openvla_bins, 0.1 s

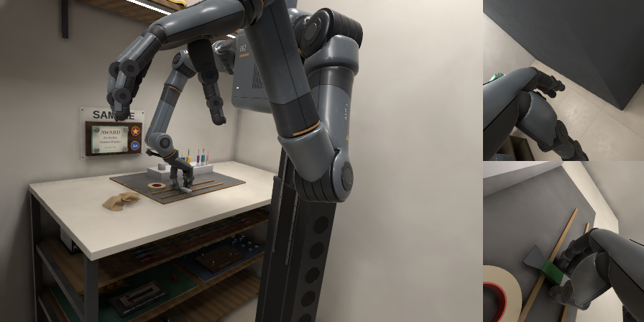R -256 109 1205, 5 100 8, 61 -9 79, 30, tips 17 23 124, 26 70 125, 6 70 125, -13 41 66. L -83 -60 341, -11 97 20, 89 1 46, 96, tips 17 13 122, 29 -106 123, 6 -107 125, -18 -107 121. Base. Camera 402, 11 -97 -20

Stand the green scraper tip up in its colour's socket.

128 128 128 128 128 128 53 128 129 128 128 127 128 128 127 128 128 128 128 128 128 128 128 128 128 255 128 128 128 128 128 128 128 128 128 128 128 128 128 128 128
